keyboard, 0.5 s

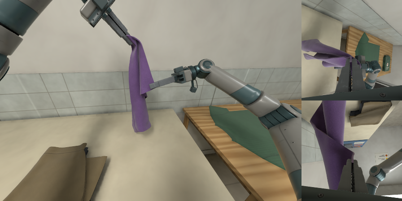R 6 142 461, -95 28 -12, 6 -22 -97, 3. L -87 -46 493, 63 71 33, 62 -71 33, 3. Base. Head -8 25. Camera 1337, 0 43 90, 100 0 0

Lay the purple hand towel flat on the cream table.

R> d19 r11 w6 i5 e1 l7 x3 L> a2 f2 k1 q7 j1 x3
